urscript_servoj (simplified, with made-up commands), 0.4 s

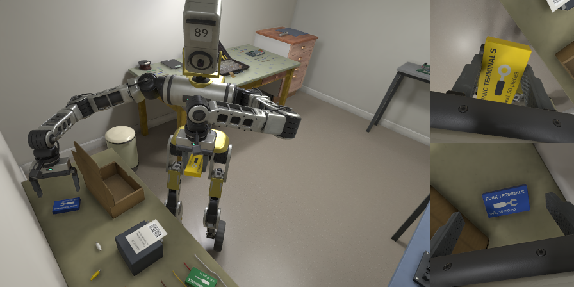R joints 53 62 -45 84 -105 92 -13, 489 -411 112, 13 8 -99, 46 -89 -1, 110. L joints 105 25 -83 93 -75 102 71, 429 70 289, 0 0 -100, 0 -100 0, 51. Torso joints 451. Base. Camera 1027 189 843, -80 -8 -60, -16 98 8
right: servoj([0.9325, 1.0818, -0.7804, 1.4714, -1.8373, 1.5984, -0.2279])
right: rq_move(0)
left: servoj([1.8407, 0.4282, -1.4499, 1.6199, -1.3105, 1.7876, 1.2306])
left: rq_move(137)
set_torso([0.451])
set_base([0.000, 0.000, 0.0000])

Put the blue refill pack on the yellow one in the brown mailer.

right: servoj([0.8170, 1.0618, -0.8175, 1.4275, -1.8813, 1.4467, -0.2352])
left: rq_move(148)
set_base([0.000, 0.000, 0.0001])
